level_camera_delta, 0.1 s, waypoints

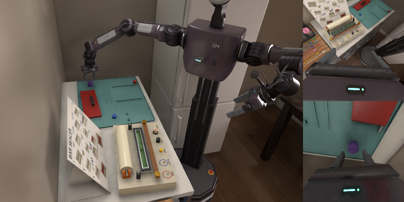R -400 881 1522, -11 98 17, -84 0 -54, 56. L 367 542 768, -59 74 33, 49 0 87, 110. Base. Camera 1830, 4 57 82, 100 -6 0

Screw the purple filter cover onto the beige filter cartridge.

R500529500 L501500500
